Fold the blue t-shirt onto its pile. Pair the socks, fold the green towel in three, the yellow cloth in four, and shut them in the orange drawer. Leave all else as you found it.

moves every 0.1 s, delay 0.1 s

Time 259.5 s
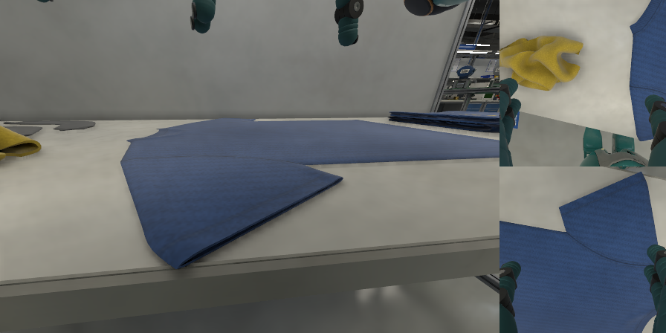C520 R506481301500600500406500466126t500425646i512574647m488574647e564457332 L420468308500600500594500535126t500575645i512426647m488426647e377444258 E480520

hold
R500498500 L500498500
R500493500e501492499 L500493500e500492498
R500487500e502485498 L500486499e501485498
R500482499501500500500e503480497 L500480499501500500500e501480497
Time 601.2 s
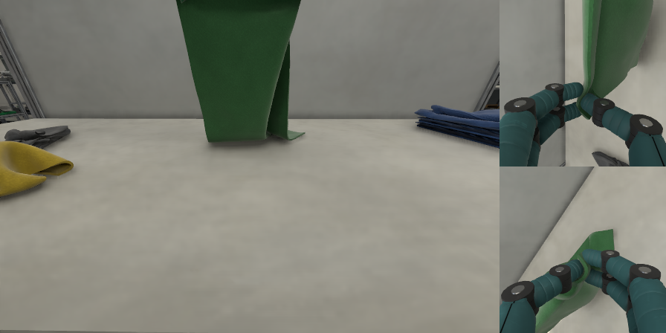C525 R527461343500570571564555446000t500493643i512507644m488508644e599425285 L470462343500570572500572430000t500506642i512492645m488494644e397429288 E500525

R501518482491498499500t500524485 L500517482490500500500
R500517483490497499500e503500498 L500517483490500500500
R500517483490497499500 L499517483490500501500
R500517483490498499500 L499518483490500501500
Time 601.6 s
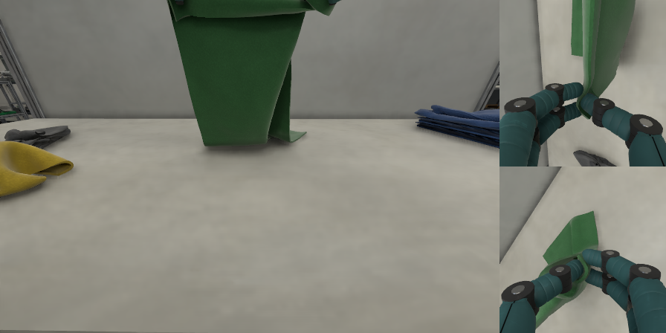C525 R527470335499579561567546442000t500493643i512507644m488508644e600426285 L470470335501579561500561421000t500506642i512493645m488494644e397430288 E500525

R500518483490498498500 L500518483490500500500
R500518483491497498500t500524485 L500517483490500500500
R500518483491497499500 L500517483491500500500
R500518484490498499500m500480490 L500518483491500500500
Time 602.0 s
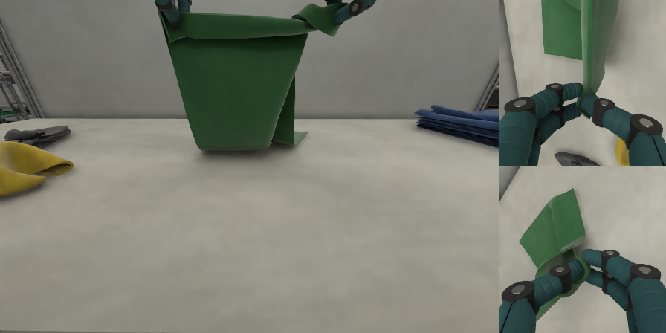C525 R527478327499587549571535439000t500493642i512507644m488508645e601428285 L470478327500587549500549413000t500506642i512493645m488494644e397432289 E500525

R500518484490498498500 L500518483490500500500
R500519484490497498500 L499518484490500500500e500503501
R500519484490497499500 L499518484490500500500
R500518484490498499500t500524485 L500518484490500500500
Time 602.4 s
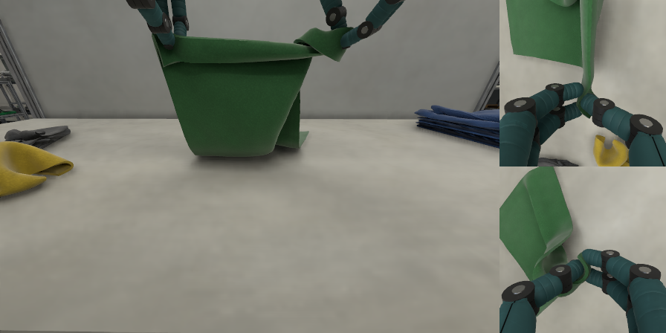C525 R527486320499593536574525437000t500493642i512507644m488508645e601430287 L470486320500593536500536407000t500506642i512493645m488494644e396435290 E500525

R500518484490498499500 L500519484490500501500
R500517485491497499500i500481490 L499517485491500501500
R500510491495498499500e500501501 L499510491495500500500
R500503497 L500503497
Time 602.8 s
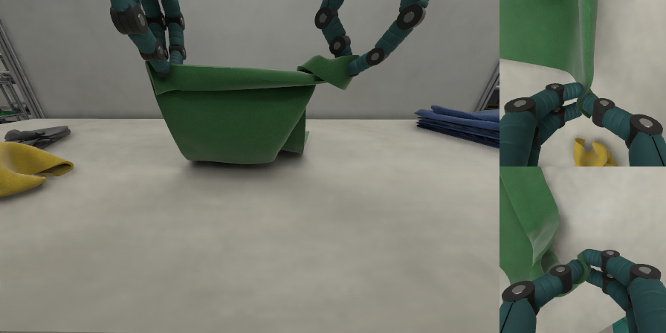C525 R527494312500598522576515437000t500493642i512507644m488508645e601434288 L470494312500597522500522403000t500506642i512493644m488494644e396438291 E500525

hold
hold
hold
L500500500
hold
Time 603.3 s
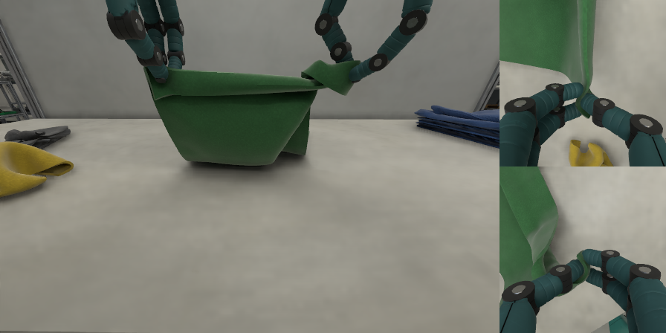C525 R527495312500598521577514437000t500493642i512507644m488508645e600433288 L470495312500598521500521402000t500506642i512493644m488494644e396438291 E500525

hold
R500506495498506501500 L500506495498500500500
R500512490496511501500 L499512489497500500500
R500514488496513501500 L499514487497500500500
R499514488496514502500 L499514488496500500500
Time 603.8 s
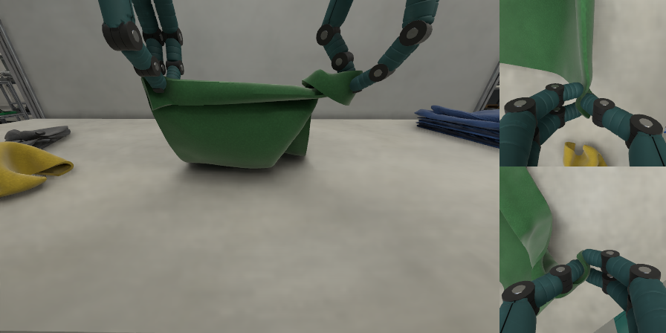C525 R527499308501599517567512427000t500493642i512507644m488509645e600434289 L470499308500598518500518402000t500506642i512493644m488494644e396440291 E500525

R500514488496514502500 L500514488496500500500
R500514488496513502500 L500515488497500500500
R500513488496513502500 L499515488497500500500
R500513488496514502500e500502501 L499515488496500500500e500504500
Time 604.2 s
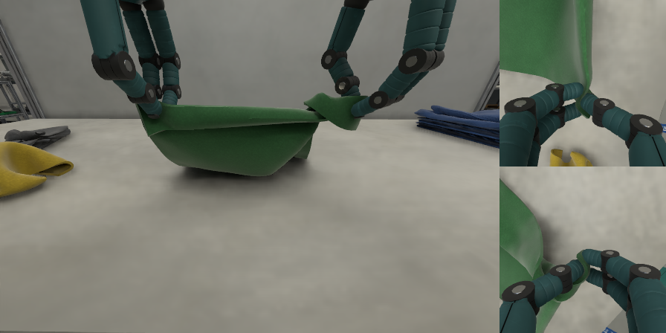C525 R527504303501599511553509415000t500493642i512507644m488509645e600436290 L470505303500599514500514401000t500506642i512493644m488494644e396443292 E500525

R501514488496514502500 L500515488496500500500
R501514489496513502500 L500515488497500500500
R501516489496513501500 L499517487497500500500
R500516487496512500500 L499519487497500500500
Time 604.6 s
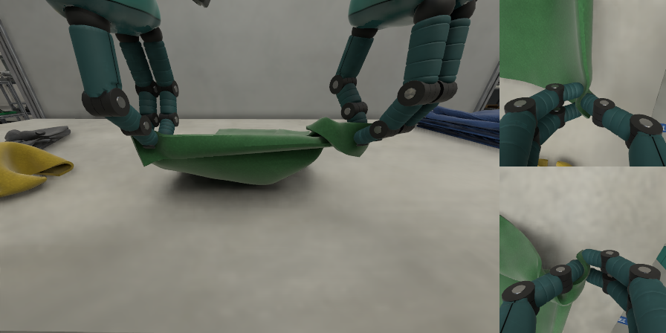C525 R527510298500600505534505406000t500493642i512507644m488509645e600438291 L470512298500600509500509400000t500506642i512493644m488494644e396445293 E500525

R501517486496511500500 L500520486497500500500
R502518487497511500500 L500521485497500500500
R502517487497511500500 L500521486497500500500
R502515488497511500500t500524485 L499518488497500500500
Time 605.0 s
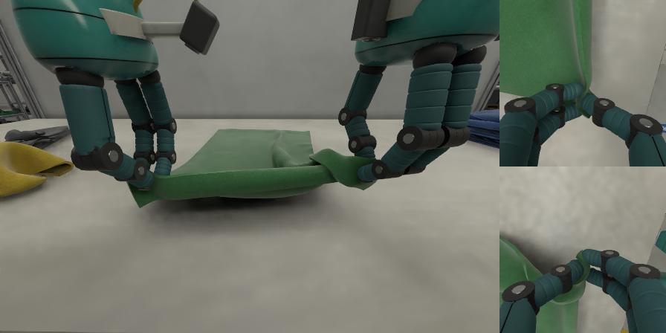C525 R528518292500600499517499401000t500493642i512506644m488509645e600442292 L470521292500600504500504400000t500506642i512493644m488494644e396451294 E500525

R502511491497512500500 L499514492497500500500
R502508494497511500500t500522487i500483491m500481490e500502500 L499509495497500500500
R503504497498507500500t500517491i500487494m500485493 L499504497
R503500499499503500500t500514493i500490495m500487494
